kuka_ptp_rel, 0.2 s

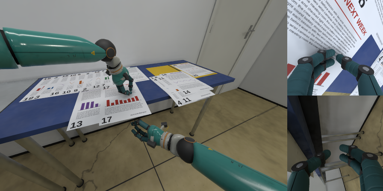R joints 26 14 -41 64 -45 18 -119, 478 41 664, 56 78 -26, -15 -22 -96, 18, tips 0 -18 146, 12 17 146, -12 17 146. L joints 69 28 -59 60 -120 56 11, 639 78 768, 36 -23 -90, 77 -47 43, 1, tips 0 10 145, 12 -8 146, -12 -8 146. Torso joints 474. Base. Head 0 35. Camera 196 0 1043, 82 0 -57, 0 -100 0

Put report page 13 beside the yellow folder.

R: PTP_REL {A1 3.87, A2 1.62, A3 -3.30, A4 1.73, A5 -0.01, A6 -3.43, A7 5.16}
R: GRIP(18.3)
L: PTP_REL {A1 0.02, A2 0.02, A3 -0.03, A4 0.18, A5 -0.12, A6 0.07, A7 0.19}
L: GRIP(3.2)
